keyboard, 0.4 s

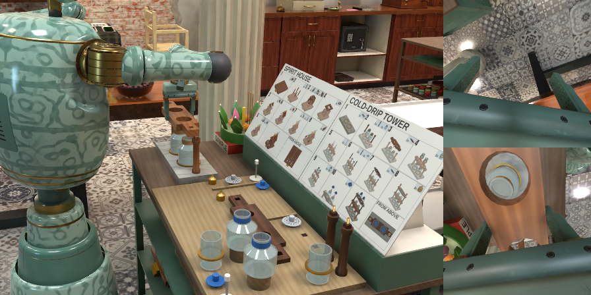R -135 565 1707, -1 100 0, -94 -1 -34, 79. L -556 456 1970, 0 100 0, -96 0 29, 110. Base. Camera 1520, 1 37 93, 100 -2 0

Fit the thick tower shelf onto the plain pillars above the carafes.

R> d13 f2 w27 x12
